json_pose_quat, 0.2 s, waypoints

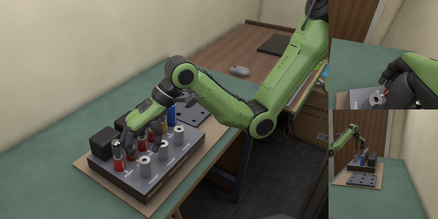R 581 -85 156, 1 11 -99, 100 8 2, 40, tips 15 19 124, 23 74 125, 6 75 125, -10 41 64. Base. Camera 635 435 653, -17 -80 -58, -98 21 -1
{"arm": {"position": [0.581, -0.085, 0.156], "rotation": [0.034, -0.678, -0.733, -0.046], "gripper": 0.040, "thumb": [0.015, 0.019, 0.124], "index": [0.023, 0.074, 0.125], "middle": [0.006, 0.075, 0.125], "ring": [-0.010, 0.041, 0.064]}, "base": [0.000, 0.000, 0.000]}

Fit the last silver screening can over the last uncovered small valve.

{"arm": {"position": [0.581, -0.085, 0.181], "rotation": [0.034, -0.678, -0.732, -0.046], "gripper": 0.041, "thumb": [0.016, 0.019, 0.124], "ring": [-0.010, 0.040, 0.065]}}
